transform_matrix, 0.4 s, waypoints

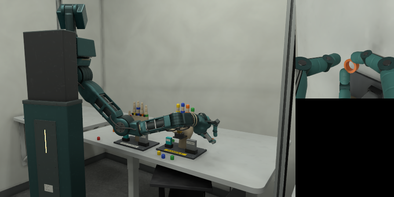R 237 -653 107, 57 -45 -69, -40 58 -71, 21, tips 0 -16 150, 18 10 152, -17 10 152. Base. Camera -947 -744 459, 93 34 -14, 34 -94 0
matrix: -0.720 -0.400 0.567 0.237 -0.678 0.579 -0.452 -0.653 -0.148 -0.710 -0.688 0.107; gripper: 0.021; thumb: 0.000 -0.016 0.150; index: 0.018 0.010 0.152; middle: -0.017 0.010 0.152
base: 0.000 0.000 0.000

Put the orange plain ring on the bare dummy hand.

matrix: -0.394 -0.475 0.787 0.252 -0.893 0.400 -0.205 -0.538 -0.218 -0.783 -0.582 0.195; gripper: 0.006; index: 0.011 0.006 0.149; middle: -0.011 0.006 0.149
base: 0.000 0.000 0.001
